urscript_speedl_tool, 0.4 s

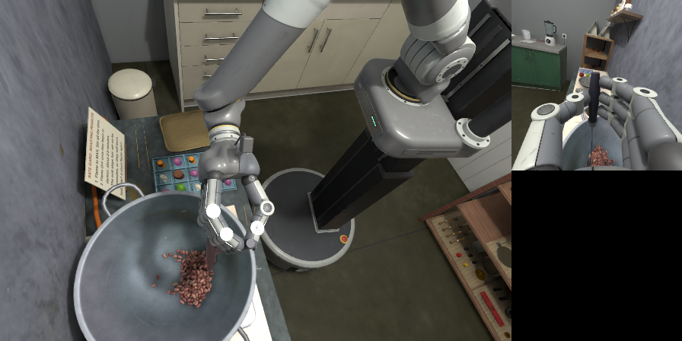R 56 477 133, 19 17 -97, -97 -15 -21, 9, tips 0 -22 175, 30 11 178, 0 11 178, -30 11 177. Base. Camera 950, 16 86 49, 98 -18 0

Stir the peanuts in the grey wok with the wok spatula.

speedl(in_tool([-0.078, 0.020, 0.006, 0.00, -0.06, -0.15]), a=5)
rq_move(255)
set_thumb([0.000, 0.000, 0.000])
set_index([0.000, 0.000, 0.000])
set_middle([0.000, 0.000, 0.000])
set_ring([0.000, 0.000, 0.000])
set_base([0.000, 0.000, 0.000])
